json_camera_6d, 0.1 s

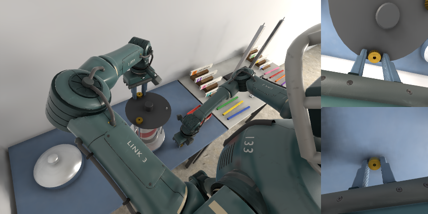R 107 195 829, -11 62 78, 83 -37 42, 25. L -89 -54 660, -11 62 77, -81 40 -44, 33. Base. Camera 766, 11 -63 -77
{"right": {"position": [0.107, 0.195, 0.829], "rotation": [-0.548, -0.692, 0.469, 0.828, -0.373, 0.418], "gripper": 0.025}, "left": {"position": [-0.089, -0.054, 0.660], "rotation": [0.579, 0.674, -0.458, -0.808, 0.396, -0.437], "gripper": 0.033}, "base": [0.000, 0.000, 0.000]}

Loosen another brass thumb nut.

{"right": {"position": [0.107, 0.197, 0.833], "rotation": [-0.552, -0.689, 0.470, 0.826, -0.377, 0.419], "gripper": 0.019}, "left": {"position": [-0.090, -0.054, 0.660], "rotation": [0.105, 0.785, -0.611, -0.987, 0.009, -0.158], "gripper": 0.033}, "base": [0.000, 0.000, 0.000]}
